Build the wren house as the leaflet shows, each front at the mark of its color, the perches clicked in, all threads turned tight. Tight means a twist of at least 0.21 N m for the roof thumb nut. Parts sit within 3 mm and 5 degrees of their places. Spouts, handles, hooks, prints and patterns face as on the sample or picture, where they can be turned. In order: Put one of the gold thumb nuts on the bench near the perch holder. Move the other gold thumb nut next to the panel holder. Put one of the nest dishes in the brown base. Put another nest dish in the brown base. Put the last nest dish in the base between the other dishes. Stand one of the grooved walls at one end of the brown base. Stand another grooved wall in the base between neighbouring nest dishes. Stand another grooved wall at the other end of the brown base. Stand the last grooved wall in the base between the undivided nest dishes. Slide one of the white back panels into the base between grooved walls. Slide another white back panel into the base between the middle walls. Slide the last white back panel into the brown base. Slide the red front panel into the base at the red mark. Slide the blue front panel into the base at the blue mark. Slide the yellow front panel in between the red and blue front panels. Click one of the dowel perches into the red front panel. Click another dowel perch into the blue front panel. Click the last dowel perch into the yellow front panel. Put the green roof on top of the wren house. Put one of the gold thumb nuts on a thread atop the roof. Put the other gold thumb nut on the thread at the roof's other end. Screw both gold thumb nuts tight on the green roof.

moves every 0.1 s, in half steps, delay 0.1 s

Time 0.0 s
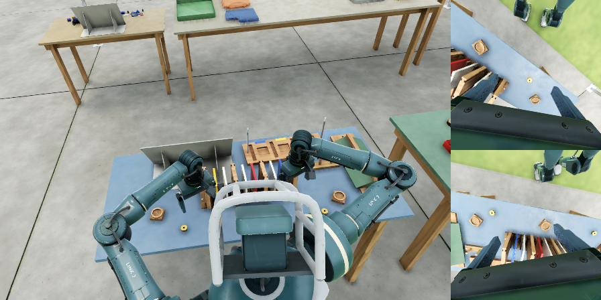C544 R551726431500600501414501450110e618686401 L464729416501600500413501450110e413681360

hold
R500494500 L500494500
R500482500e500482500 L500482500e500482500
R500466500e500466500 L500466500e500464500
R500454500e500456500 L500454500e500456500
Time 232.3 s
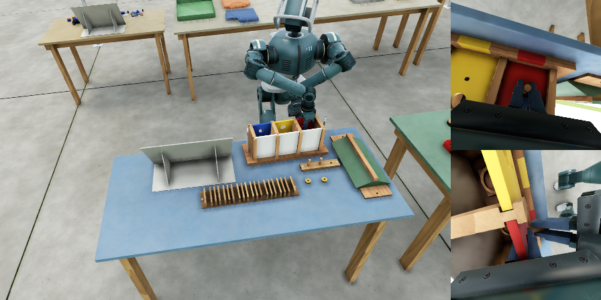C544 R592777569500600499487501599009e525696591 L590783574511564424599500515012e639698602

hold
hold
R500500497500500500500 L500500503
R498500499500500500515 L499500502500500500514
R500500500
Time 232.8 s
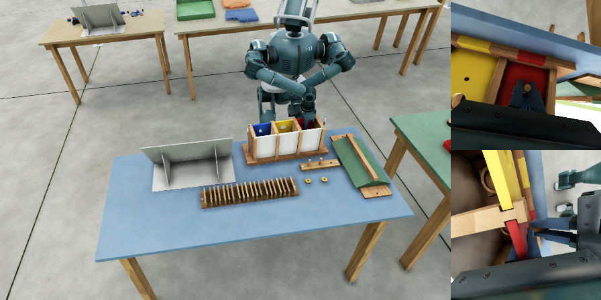C544 R592777569500600500487500599010e525696591 L590784574511564424599500515015e639698602

R500500500
hold
R500496500 L500498503
R500480500 L499486513
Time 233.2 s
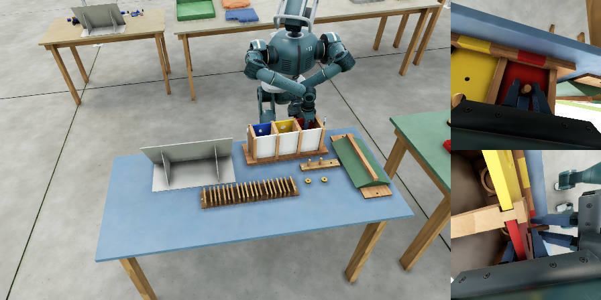C544 R592776569500600499487501599024e525696591 L590783574511564424599500515026e639698602

R500458500 L497468524
R497428500 L495442536
R486406498 L494416540
R457412500 L496396526
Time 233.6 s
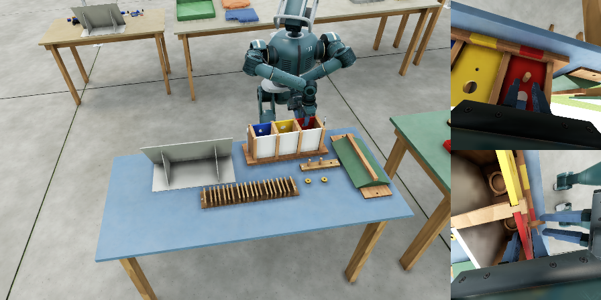C544 R590762569500600499487501599024e522689593 L589771581511564424599500515026e640690605

R429430499 L499388510
R405446496 L501394498501500498500
R391456497 L502406491502498501504
R385462497 L505428483504490511500
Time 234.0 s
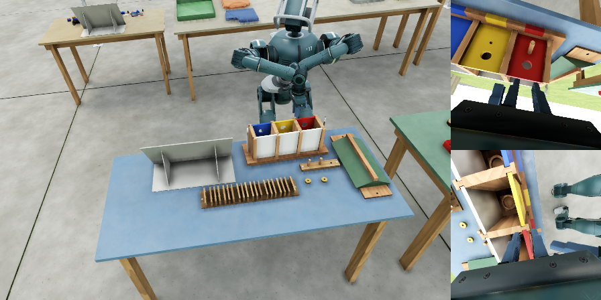C544 R571749568501600499487501599024e503685601 L589748582511564424599500515029e649677611

R386464496502500501500 L507454474508482521500
R386462496 L509478465512474529500
R388462497e428504554 L512500460513468533500
R386460496e434506557 L513512455515466534500
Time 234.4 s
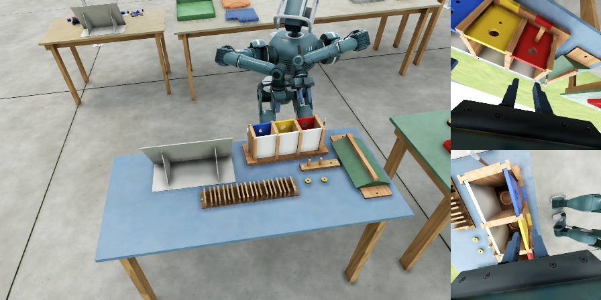C544 R546740568501600499486501599024e485686612 L591742575511573432592518534030e657678611

R386460496e440514553 L511516454515466537500
R386462496e448518550 L511518454515466537500
R389462496e456518547 L511518454514466536500
R396464497e466516539 L510516453515466537500
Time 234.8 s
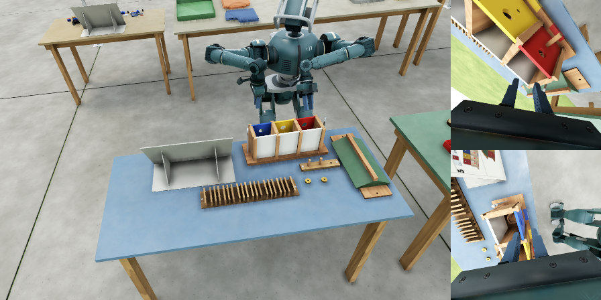C544 R521732567501600499486501599024e473690623 L594746565505582443572536559030e664687608

R409468497 L510516453515468537500
R433478497 L511516454514468536500
R457486497 L510516453514466536500
R480492498 L510516453515466537500
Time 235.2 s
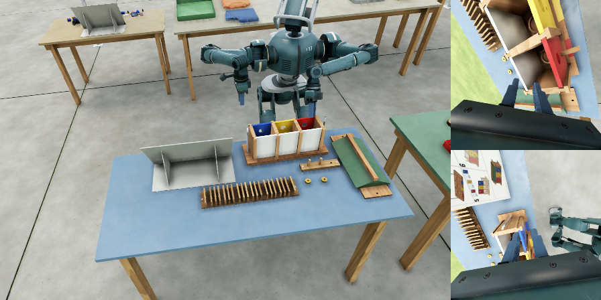C544 R506727567501600499486501599024e468692629 L596749555494588453543545578030e670695607

R493496499 L510516453515466537500
R498498499 L507514453514468536500
L508514451515468537500
L508514451515468537500
